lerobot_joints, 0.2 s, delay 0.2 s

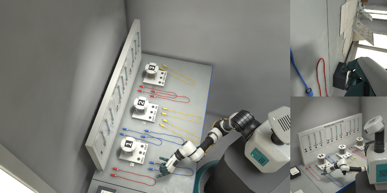R joints -13 19 124 -1 -46 -47, 447 -342 82, 56 -60 -57, 73 68 0, 71, tips 15 -12 123, 16 105 124, 6 44 75, -10 40 66, -21 39 59. Torso joints 312. Base. Camera 829 49 1762, -31 -43 -85, -80 61 -1
{"j1.pos": -12.7, "j2.pos": 18.7, "j3.pos": 123.9, "j4.pos": -0.8, "j5.pos": -45.9, "j6.pos": -46.5, "grip.pos": 74, "thumb_x.pos": 15.1, "thumb_y.pos": -12.0, "thumb_z.pos": 123.1, "index_x.pos": 15.6, "index_y.pos": 105.0, "index_z.pos": 124.0, "middle_x.pos": 6.1, "middle_y.pos": 43.8, "middle_z.pos": 74.7, "ring_x.pos": -10.1, "ring_y.pos": 39.8, "ring_z.pos": 66.3, "little_x.pos": -21.1, "little_y.pos": 38.7, "little_z.pos": 59.2, "t1.pos": 311.7, "forward.pos": 0.0, "left.pos": 0.0, "turn_left.pos": 0.0}

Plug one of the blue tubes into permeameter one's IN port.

{"j1.pos": -11.6, "j2.pos": 22.2, "j3.pos": 118.9, "j4.pos": 1.2, "j5.pos": -41.8, "j6.pos": -44.0, "grip.pos": 43, "thumb_x.pos": 15.3, "thumb_y.pos": 9.9, "thumb_z.pos": 124.2, "index_x.pos": 15.6, "index_y.pos": 81.8, "index_z.pos": 125.0, "middle_x.pos": 6.0, "middle_y.pos": 44.0, "middle_z.pos": 74.8, "ring_x.pos": -10.2, "ring_y.pos": 40.1, "ring_z.pos": 65.7, "little_x.pos": -20.8, "little_y.pos": 38.7, "little_z.pos": 59.3, "t1.pos": 311.7, "forward.pos": -0.1, "left.pos": 0.0, "turn_left.pos": 0.0}
